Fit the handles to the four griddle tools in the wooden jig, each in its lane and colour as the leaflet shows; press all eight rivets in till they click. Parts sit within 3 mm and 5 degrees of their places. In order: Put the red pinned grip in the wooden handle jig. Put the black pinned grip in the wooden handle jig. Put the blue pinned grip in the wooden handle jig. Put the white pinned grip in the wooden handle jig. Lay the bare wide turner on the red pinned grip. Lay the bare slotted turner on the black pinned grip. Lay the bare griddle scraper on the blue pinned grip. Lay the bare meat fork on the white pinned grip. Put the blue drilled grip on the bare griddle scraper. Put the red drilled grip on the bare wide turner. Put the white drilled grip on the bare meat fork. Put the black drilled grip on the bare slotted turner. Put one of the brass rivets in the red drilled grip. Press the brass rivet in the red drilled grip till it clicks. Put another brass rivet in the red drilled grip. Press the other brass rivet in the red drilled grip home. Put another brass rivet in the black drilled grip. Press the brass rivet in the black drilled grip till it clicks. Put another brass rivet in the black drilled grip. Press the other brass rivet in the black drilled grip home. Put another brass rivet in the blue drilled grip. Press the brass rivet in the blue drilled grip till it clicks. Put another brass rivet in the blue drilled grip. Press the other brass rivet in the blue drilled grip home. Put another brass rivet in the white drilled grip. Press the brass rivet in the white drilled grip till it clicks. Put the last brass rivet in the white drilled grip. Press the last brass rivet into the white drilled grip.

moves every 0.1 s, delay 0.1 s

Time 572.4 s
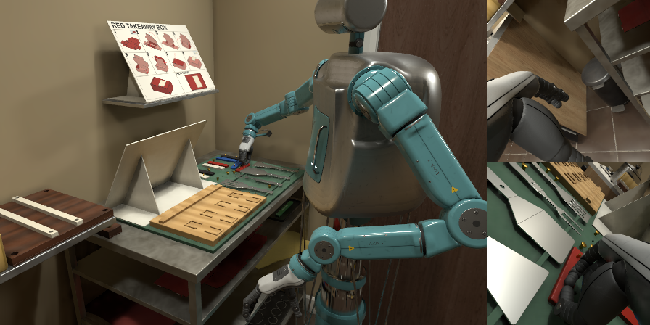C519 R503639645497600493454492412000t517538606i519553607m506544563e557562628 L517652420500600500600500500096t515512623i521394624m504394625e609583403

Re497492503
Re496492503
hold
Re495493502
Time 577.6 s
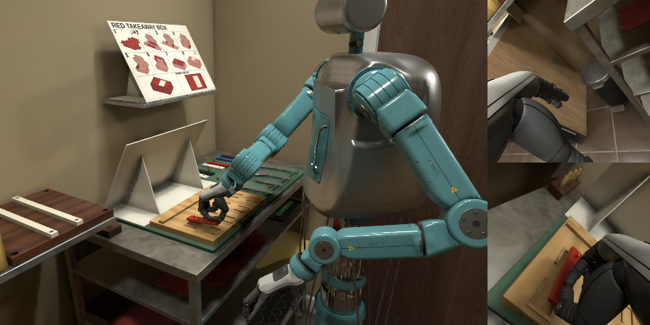C519 R477628488500600500413500550000t518538606i519553608m506545563e524581544 L517652420500600500600500500096t515512623i521394624m504394625e609583403

R500507496508501505500e496491485
R500508495508501505500e498492484
R500508497505501504500e500495488
R499505499
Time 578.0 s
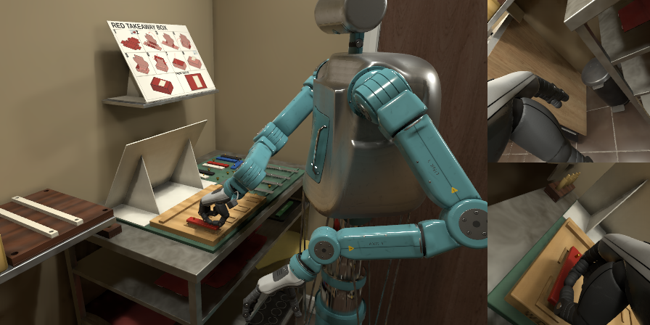C519 R476631487494599509415490551000t518538606i519553608m506545563e523578540 L517652420500600500600500500096t515512623i521394624m504394625e609583403

R500501500501500501500
R500500500
hold
R500500500499500500500
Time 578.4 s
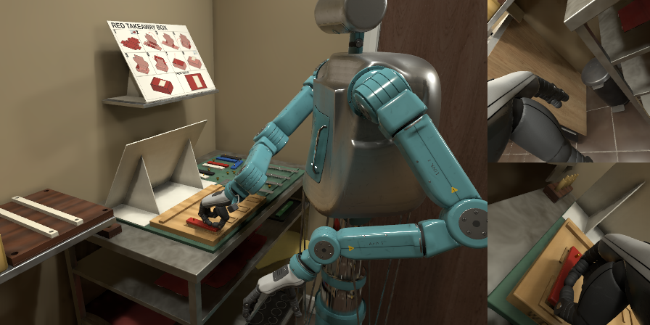C519 R476632487492599511415487551000t518538606i519553608m506545563e523578538 L517652420500600500600500500096t515512623i521394624m504394625e609583403

R500501501497500501500
R500502502495500502500e496501510
R501502501494500503500
R501502501494500503500e496501511
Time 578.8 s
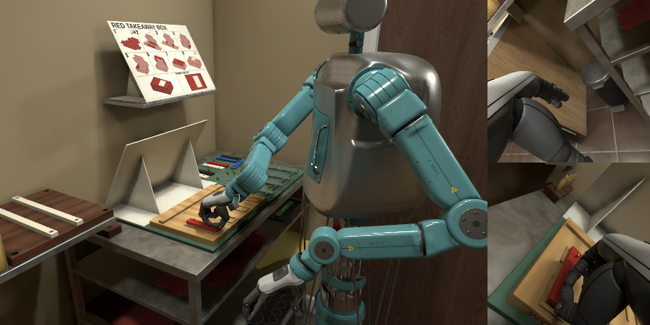C519 R476632487490599506415488551000t518538606i519553608m506545563e522578540 L517652420500600500600500500096t515512623i521394624m504394625e609583403

hold
R501501501
R502500500499500499500
R501500501499500498500
